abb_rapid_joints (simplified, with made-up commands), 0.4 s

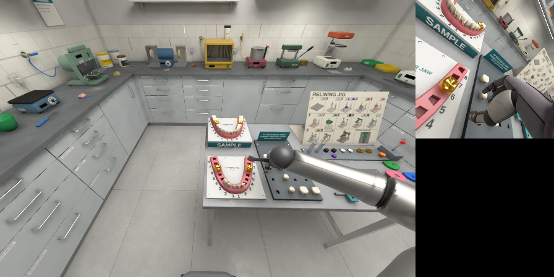R joints 119 67 53 117 -122 -68 83, 504 -250 65, -1 1 -100, 91 -41 -1, 29, tips 13 11 104, 13 68 105, 5 36 62, -8 34 55. Torso joints 762. Base. Camera 134 -1 566, 74 1 -67, 2 -100 0
MoveAbsJ [119.1,66.6,53.3,117.1,-121.7,-67.6,82.7], v10, fine, tool0;
g_MoveTo 29.0;
Set_thumb [12.7,10.6,104.3];
Set_index [12.7,68.2,105.4];
Set_middle [5.3,36.3,62.1];
Set_ring [-8.1,34.0,55.0];
Set_torso [762.3];
Set_base [0.0,0.0,0.0];

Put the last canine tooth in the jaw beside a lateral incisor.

MoveAbsJ [120.9,76.2,50.4,96.4,-103.2,-47.1,32.7], v300, fine, tool0;
Set_thumb [12.8,10.3,104.3];
Set_index [12.8,68.2,105.4];
Set_middle [5.4,36.3,62.2];
Set_ring [-8.1,34.0,54.8];
